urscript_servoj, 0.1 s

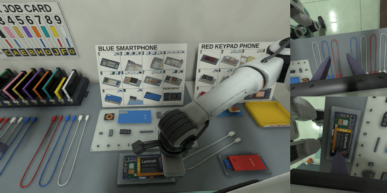R joints 89 35 -112 137 -107 75 26, 264 -122 29, 0 -1 -100, 98 -22 0, 0. L joints 118 73 -114 113 98 -90 26, 397 365 165, 0 0 -100, 20 98 0, 60. Torso joints 360. Base. Camera 147 -21 526, 66 -18 -73, -26 -97 0
servoj([1.5615, 0.6126, -1.9634, 2.3839, -1.8725, 1.3133, 0.4614]) # right
rq_move(255) # right
servoj([2.0579, 1.2798, -1.9930, 1.9688, 1.7151, -1.5632, 0.4601]) # left
rq_move(136) # left
set_torso([0.360])
set_base([0.000, 0.000, 0.0000])

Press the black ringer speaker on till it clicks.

servoj([1.5568, 0.6117, -1.9669, 2.3812, -1.8793, 1.3114, 0.4617]) # right
rq_move(254) # right
